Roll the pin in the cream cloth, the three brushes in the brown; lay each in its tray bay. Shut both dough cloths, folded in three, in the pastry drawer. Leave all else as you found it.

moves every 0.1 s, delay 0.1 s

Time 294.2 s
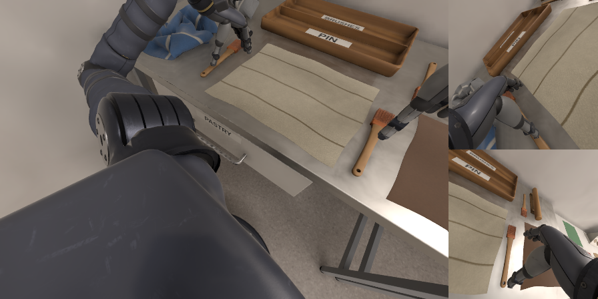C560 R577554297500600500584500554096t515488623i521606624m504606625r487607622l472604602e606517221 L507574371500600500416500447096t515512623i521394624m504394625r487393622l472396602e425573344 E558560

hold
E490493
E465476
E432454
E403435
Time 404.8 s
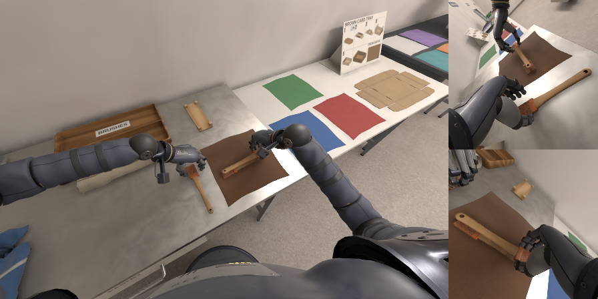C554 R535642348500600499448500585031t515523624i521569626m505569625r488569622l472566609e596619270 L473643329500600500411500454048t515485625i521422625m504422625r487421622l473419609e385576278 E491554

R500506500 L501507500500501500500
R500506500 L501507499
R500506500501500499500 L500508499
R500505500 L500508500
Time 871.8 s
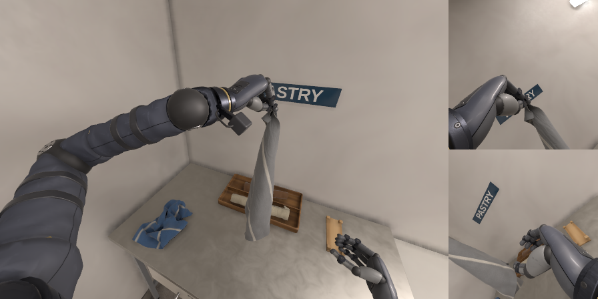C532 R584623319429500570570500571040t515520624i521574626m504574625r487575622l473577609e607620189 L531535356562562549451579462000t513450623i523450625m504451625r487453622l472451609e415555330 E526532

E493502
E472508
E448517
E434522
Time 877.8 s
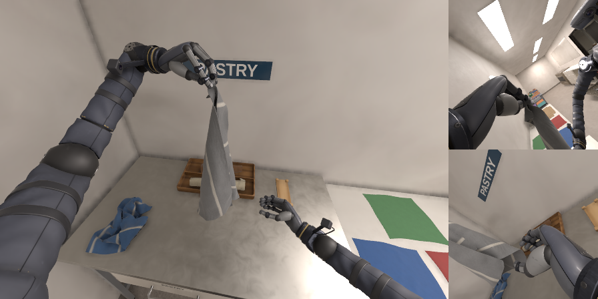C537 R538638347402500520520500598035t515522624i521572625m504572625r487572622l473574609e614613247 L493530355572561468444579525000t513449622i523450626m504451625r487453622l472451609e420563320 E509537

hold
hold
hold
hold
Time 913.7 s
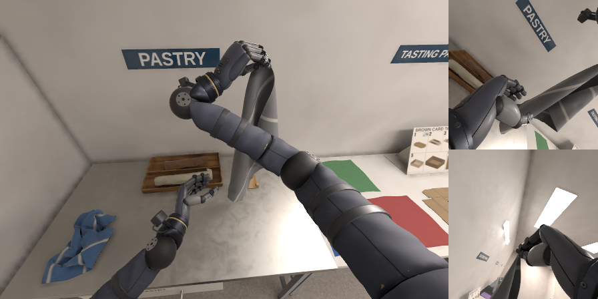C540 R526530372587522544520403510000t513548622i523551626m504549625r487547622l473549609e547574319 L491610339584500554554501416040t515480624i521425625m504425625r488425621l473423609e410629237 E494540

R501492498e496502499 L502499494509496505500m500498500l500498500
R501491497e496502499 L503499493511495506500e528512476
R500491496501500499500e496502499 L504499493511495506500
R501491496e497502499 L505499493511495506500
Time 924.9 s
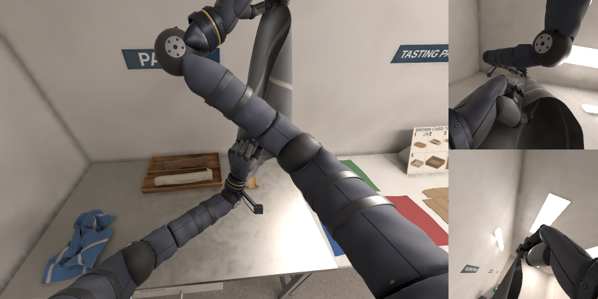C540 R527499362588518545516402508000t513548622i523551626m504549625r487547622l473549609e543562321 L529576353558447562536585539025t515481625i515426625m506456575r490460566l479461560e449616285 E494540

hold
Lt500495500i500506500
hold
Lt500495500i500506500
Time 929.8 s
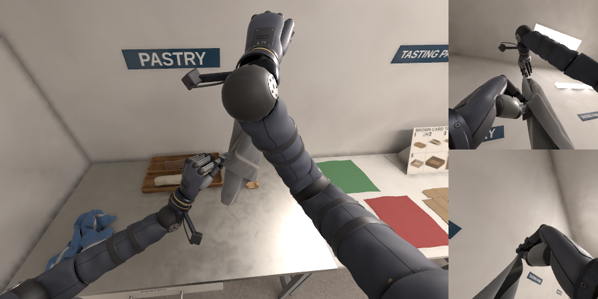C540 R524521360529542586506409542000t513548623i523550626m504549625r487547622l473549609e555586316 L499582338575488564507599511000t515462625i517448626m506455562r490457556l478458551e402615266 E494540

R499513497495486502500e518510497 L471498497494503508500
R498513497496487502500e524504498 L470496499494502508500
R498513497496488502500e523505497 L470494501493502509500
R498514497496488502500e516509494 L469492503493502509500
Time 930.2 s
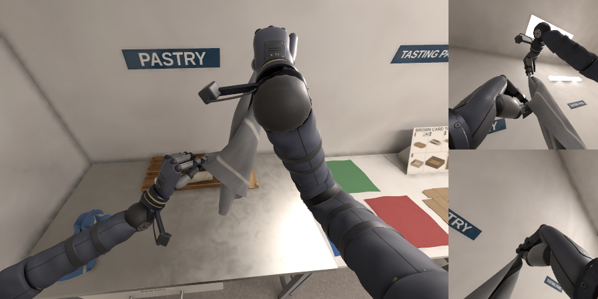C540 R523527359510548587500413548000t513548623i523550626m504549625r487547622l473549609e562590314 L486582336578503562495600502000t515462625i517448626m506455562r490457556l478458551e387604260 E494540

R497514497496489502500 L468490505493503509500
R495513497497489502500 L468488506493503509500
R495514498497489501500 L467486506493502509500
R495515497496488501500 L469485507493503509500
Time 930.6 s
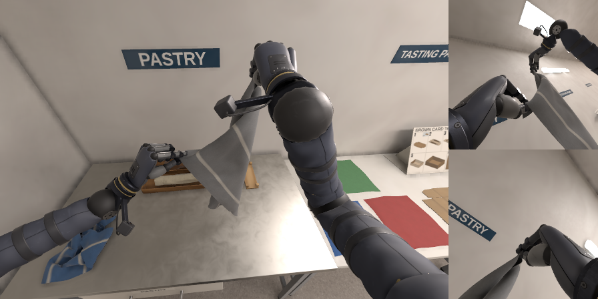C540 R520533357494553585493415552000t513548623i523550625m504549625r487547622l473549609e567595311 L472578339579521558481598491000t515462625i517448626m506455562r490457556l478458551e375587256 E494540

R495514497496489502500 L470485507493503509500
R495514497497491502500 L471485507493502509500
R495515497498494501500 L472484507494502508500
R494516497 L473483507494502507500
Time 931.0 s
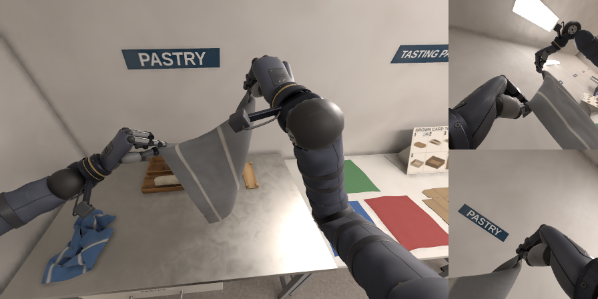C540 R517540356480557580487418555000t513548623i523549625m504549625r487547622l473549609e570602307 L459572341577537552467593482000t515462626i517449626m506455562r490457556l478458551e368571251 E494540

R492517497500499500500 L473482506494502506500
R491517496 L474480506495502506500
R491517496 L475478507495502506500
R492517496 L476477507495501506500
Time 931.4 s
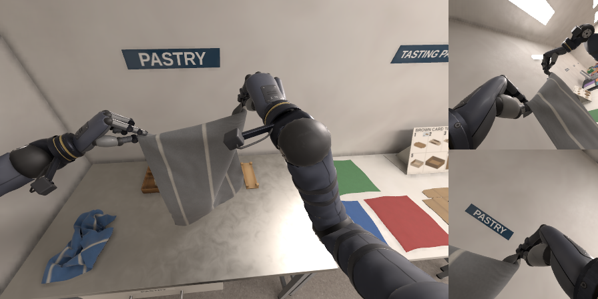C540 R514547354479557579486418555000t513548623i523549625m504549625r487547622l473549609e571608302 L447564344574548546458588477000t515462626i517449626m506455562r490457556l478458551e366560248 E494540

R492516497 L478478507495501506500
R494513497 L483482505496501505500
R496509498 L489487504497501503500
R498504499 L495494502
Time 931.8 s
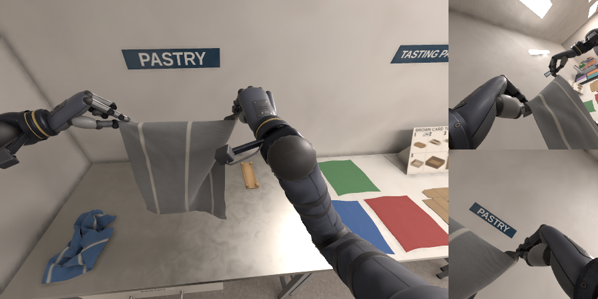C540 R511554353479557579486418555000t513548623i523549625m504549625r487547622l473549609e570613298 L438555347571557542451582472000t515462626i517449626m506455562r490457556l478458551e366554248 E494540

hold
hold
hold
hold
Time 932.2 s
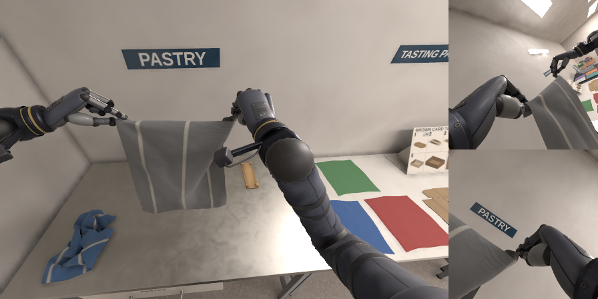C540 R510554353479557579486418555000t513548623i523549625m504549625r487547622l473549609e570614297 L437555347571557541450582471000t515462626i517449626m506455562r490457556l478458551e366554249 E494540

hold
hold
hold
hold
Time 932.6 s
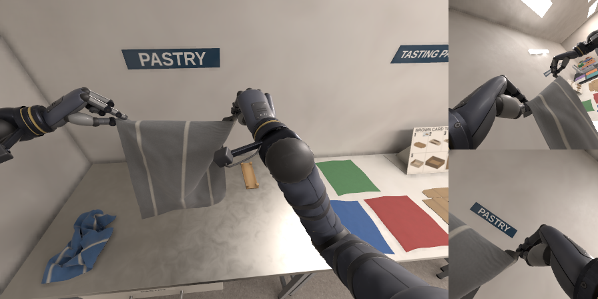C540 R510554353479557579486418555000t513548623i523549625m504549625r487547622l473549609e570613297 L437555347571557541450582471000t515462626i517449626m506455562r490457556l478458551e366554249 E494540

E511500
E531500
E547500
E544500
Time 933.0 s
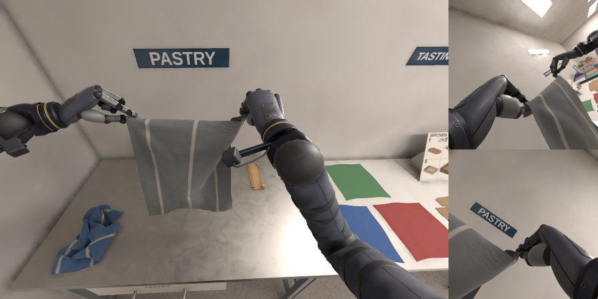C540 R519554352485557581490418556000t513548623i523549625m504549625r487547622l473549609e574613292 L446555351574557536448582475000t515462626i517449626m506455562r490457556l478458551e367554258 E499540

hold
hold
hold
hold
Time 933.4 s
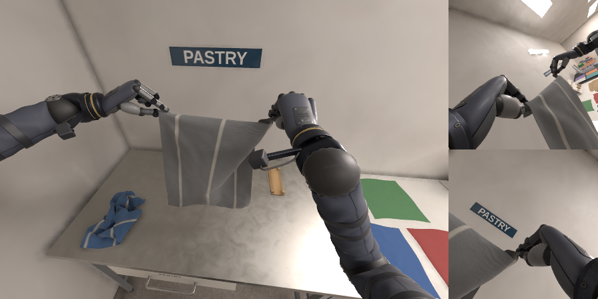C540 R534554349495557582497418557000t513548623i523549625m504549625r487547622l473549609e582613282 L461555357578557527446582482000t515462626i517449626m506455562r490457556l478458551e372554275 E506540

hold
hold
hold
hold
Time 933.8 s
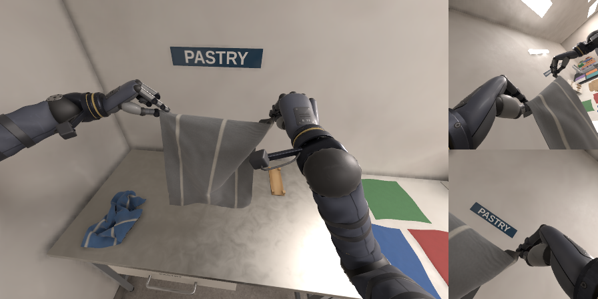C540 R535554349495557582497418557000t513548623i523549625m504549625r487547622l473549609e582613282 L462555358578557526446582482000t515462626i517449626m506455562r490457556l478458551e372554275 E506540

hold
hold
hold
hold
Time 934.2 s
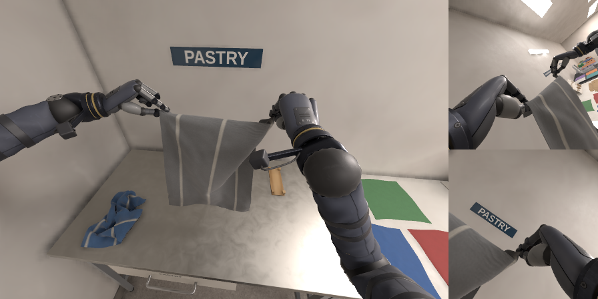C540 R535554349495557582497418557000t513548623i523549625m504549625r487547622l473549609e582613282 L462555358578557526446582482000t515462626i517449626m506455562r490457556l478458551e372554275 E506540

hold
hold
hold
hold
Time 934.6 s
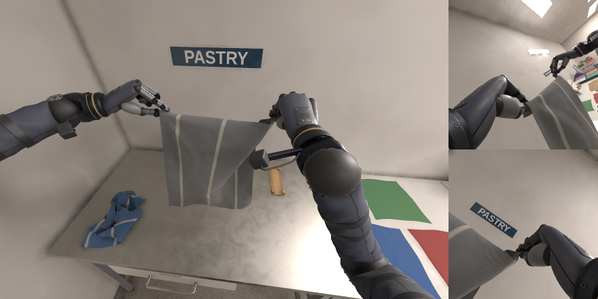C540 R535554349495557582497418557000t513548623i523549625m504549625r487547622l473549609e582613282 L462555358578557526446582482000t515462626i517449626m506455562r490457556l478458551e372554275 E506540

hold
hold
hold
hold
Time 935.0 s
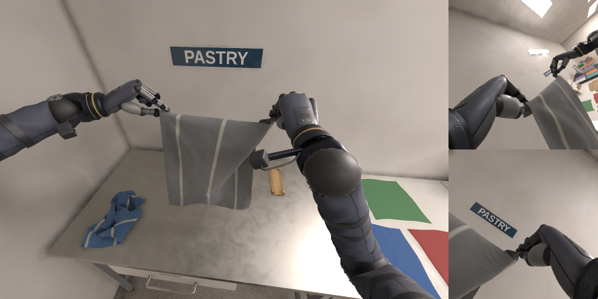C540 R535554349495557582497418557000t513548623i523549625m504549625r487547622l473549609e582613282 L462555358578557526446582482000t515462626i517449626m506455562r490457556l478458551e372554275 E506540

hold
hold
hold
R501501500502499500500 L500499500
R501501499505497501500
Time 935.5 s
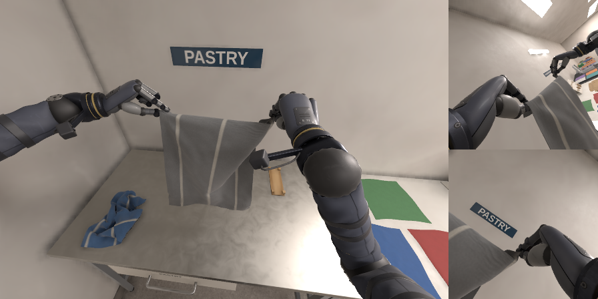C540 R535554349495557582497418557000t513548623i523549625m504549625r487547622l473549609e582613282 L462555358578557526446582482000t515462626i517449626m506455562r490457556l478458551e372554275 E506540

R502501499508496502500e514509483
R503501499511495502500 L500499499
R503502499511494502500
R503502499511494502500 L499500500
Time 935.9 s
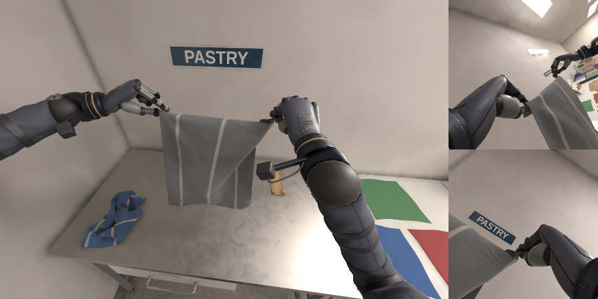C540 R535554349488545588496411545000t513548623i523549625m504549625r487547622l473549609e587617275 L461554358578557526446582482000t515462626i517449626m506455562r490457556l478458551e372553275 E506540

R503502499511494502500
R502502499512494502500 L499500500
R502502499512495503500 L499500500
R502502500511495502500
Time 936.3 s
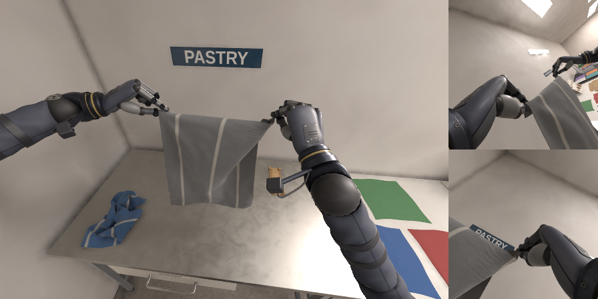C540 R536555349479529593495404529000t513548623i523549625m504549625r487547622l473549609e592622264 L461554358578557526446582482000t515462626i517449626m506455562r490457556l478458551e372554275 E506540

R502501500511494502500 L499499500500501500500
R502502500511494502500 L499499500
R502502500509495502500 L499500500
R501501500506497501500
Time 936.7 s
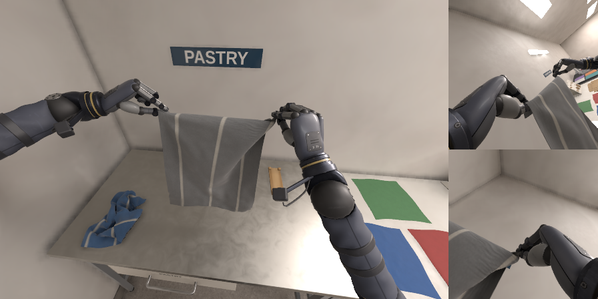C540 R536555349471513595496401513000t513548623i523549625m504549625r487547622l473549609e590626256 L461554358578557526446582482000t515462626i517449626m506455562r490457556l478458551e372553275 E506540

R500500499504498501500
hold
R501500500500500500500
hold
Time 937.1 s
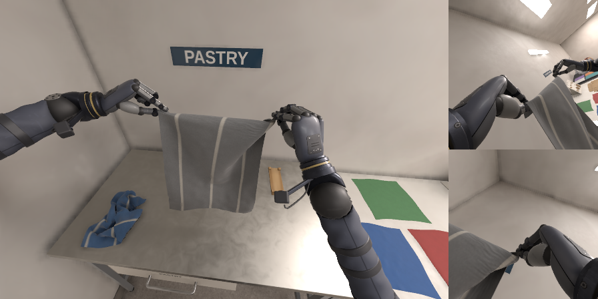C540 R537555349468508594497400508000t513548623i523549625m504549625r487547622l473549609e589628253 L460554358578557526446582482000t515462626i517449626m506455562r490457556l478458551e372554275 E506540

hold
hold
hold
hold
